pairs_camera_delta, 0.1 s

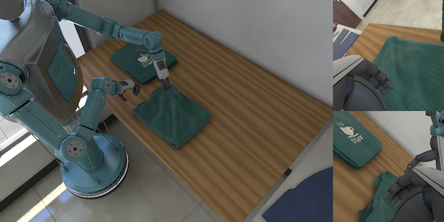R -177 -73 1267, 9 52 85, 74 -60 29, 42, tips 15 19 124, 21 75 125, 4 75 125. L -21 -133 1298, 4 53 85, -45 -75 49, 41, tips 15 -19 124, 21 -75 125, 4 -75 125. Base. Camera 1888, -6 -59 -80

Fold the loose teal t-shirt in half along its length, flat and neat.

R: position x=+9 y=+6 z=+3 rotation rx=+0.1 ry=+5.2 rz=+8.0 grip=+1 thumb thumb_x=+0 thumb_y=+0 thumb_z=+0 index index_x=+0 index_y=+0 index_z=+0 middle middle_x=+0 middle_y=+0 middle_z=+0 | L: position x=+5 y=-3 z=+10 rotation rx=-0.8 ry=-2.3 rz=-3.9 grip=+1 thumb thumb_x=+0 thumb_y=+0 thumb_z=+0 index index_x=+0 index_y=+0 index_z=+0 middle middle_x=+0 middle_y=+0 middle_z=-1 | base forward=+0 left=+0 turn_left=+0.0
